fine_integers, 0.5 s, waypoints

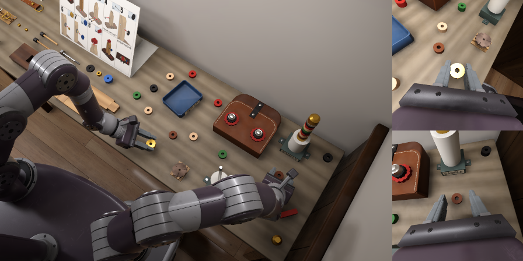R 467 -500 57, 70 -7 -71, -9 -100 0, 53. L 382 -32 49, 21 -68 -70, -96 -29 -1, 34. Base. Camera 99 -408 1104, 35 21 -91, 45 -89 -4
46703,-49975,5665,28701,-1250,11744,5300,38163,-3238,4912,20365,-15150,8600,3369,0,0,0

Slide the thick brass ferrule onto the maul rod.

46662,-50000,5675,28698,-1252,11745,5300,36850,-16042,19636,18551,-16714,7911,12,1,2,-1
